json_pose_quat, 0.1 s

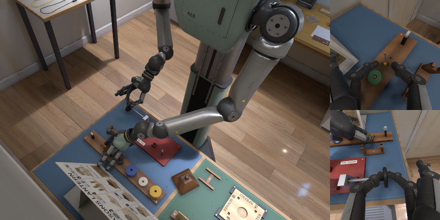R 319 -196 890, 74 -3 -67, -3 -100 1, 3, tips 0 -11 144, 23 78 145, 0 10 146, -23 86 142. L 547 -125 830, 45 -54 -71, -80 -59 -6, 28, tips 0 24 145, 23 -103 129, 0 -22 147, -23 -103 129. Base. Camera 849 352 1847, -51 -33 -79, -64 77 9
{"right": {"position": [0.319, -0.196, 0.890], "rotation": [0.012, 0.914, -0.012, 0.406], "gripper": 0.003, "thumb": [0.000, -0.011, 0.144], "index": [0.023, 0.078, 0.145], "middle": [0.000, 0.010, 0.146], "ring": [-0.023, 0.086, 0.142]}, "left": {"position": [0.547, -0.125, 0.830], "rotation": [0.148, 0.820, -0.427, 0.351], "gripper": 0.028, "thumb": [0.000, 0.024, 0.145], "index": [0.023, -0.103, 0.129], "middle": [0.000, -0.022, 0.147], "ring": [-0.023, -0.103, 0.129]}, "base": [0.000, 0.000, 0.000]}

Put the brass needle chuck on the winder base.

{"right": {"position": [0.319, -0.177, 0.891], "rotation": [0.016, 0.914, -0.014, 0.406], "gripper": 0.000, "thumb": [0.000, 0.012, 0.130], "index": [0.023, 0.077, 0.146], "middle": [0.000, -0.026, 0.122], "ring": [-0.023, 0.088, 0.140]}, "left": {"rotation": [0.147, 0.820, -0.427, 0.351], "gripper": 0.029, "thumb": [0.000, 0.025, 0.144], "index": [0.023, -0.102, 0.129], "ring": [-0.023, -0.102, 0.129]}}
